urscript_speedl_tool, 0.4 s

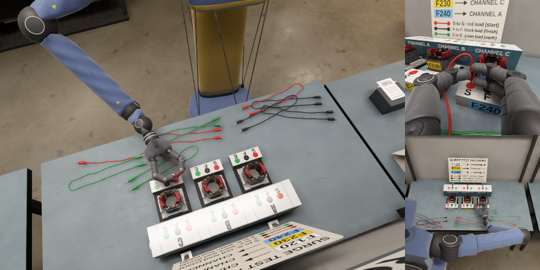R -151 921 294, 53 14 -84, -85 2 -53, 2, tips 0 -15 160, 15 7 162, -15 11 161. Base. Camera 992, -4 89 46, 100 5 0

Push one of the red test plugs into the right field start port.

speedl(in_tool([-0.014, -0.001, 0.000, 0.00, -0.01, 0.00]), a=5)
rq_move(255)
set_thumb([0.000, 0.000, 0.000])
set_index([0.000, 0.000, 0.000])
set_middle([0.000, 0.000, 0.000])
set_base([0.000, 0.000, 0.000])
